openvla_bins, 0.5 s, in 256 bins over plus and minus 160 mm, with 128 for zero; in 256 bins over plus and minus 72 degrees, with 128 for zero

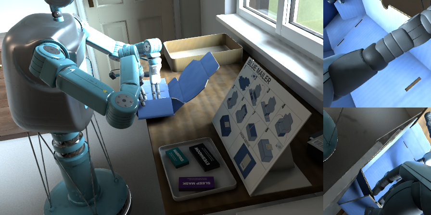R -77 -18 1271, 33 94 10, -3 -9 100, 11, tips 15 35 123, 21 74 125, 3 48 125. L -29 -85 1518, 9 65 76, -11 -75 65, 96, tips 122 -2 32, 27 -143 96, 6 -159 95. Base. Camera 1457, -10 -86 -50

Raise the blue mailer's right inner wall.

128 127 94 154 125 129 47 128 117 130 128 131 128 125 138 131 128 128 128 128 128 128 255 128 128 128 128 128 128 128 128 128 128 128 128
